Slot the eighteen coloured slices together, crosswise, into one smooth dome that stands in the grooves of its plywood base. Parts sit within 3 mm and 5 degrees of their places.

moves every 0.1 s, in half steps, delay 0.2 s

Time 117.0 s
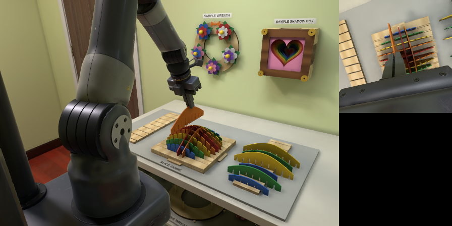C523 R518588469524593528577500436002e479473399

R499522498
R501530497
R501536497
R501538497
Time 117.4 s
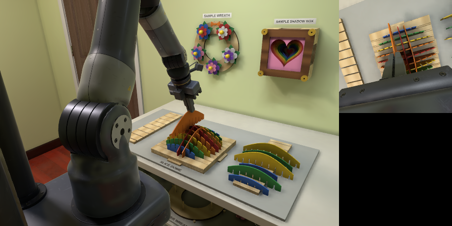C523 R518594469525593528577499436002e481475403

R499538498
R499536498
R499530498
R501524497
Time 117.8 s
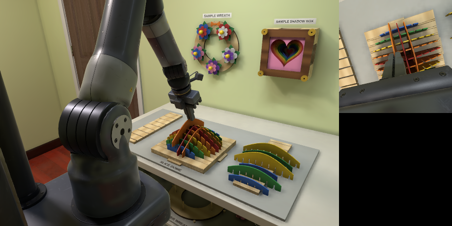C523 R518603469525593527577499436002e483479409

R501520497
hold
hold
hold
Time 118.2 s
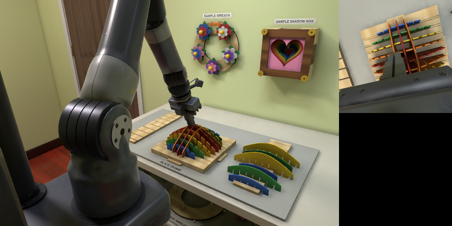C523 R518607469525593528577499436002e484481412

hold
R500500500500500500510
R499500498500500500506
R501498497
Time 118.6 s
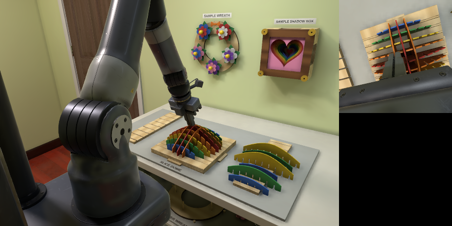C523 R518607469525593528577499436004e484481412

R501498497
hold
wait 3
R501478497
R504458495500502500500
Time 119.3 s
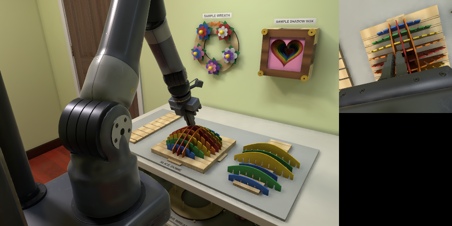C523 R518607469525593528577499436007e484481412

R518452484500514500500
R535462472500526500508
R547480465500534500500
R551498460500538500500
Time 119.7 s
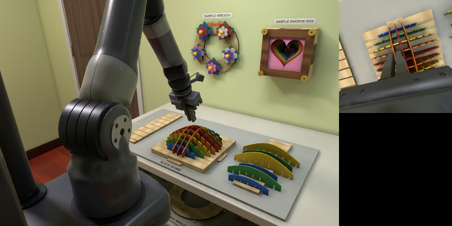C523 R521599467526593526572499431007e483477405

R549506461500536500500
R549506461500536500500
R551504460499538498500
R548504459499536498500
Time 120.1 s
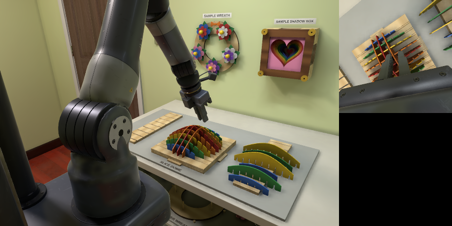C523 R530599460532593519554499416015e486477404

R546504460500536500500
R548504459500536500500
R548504459502538499500
R548506459500538500500
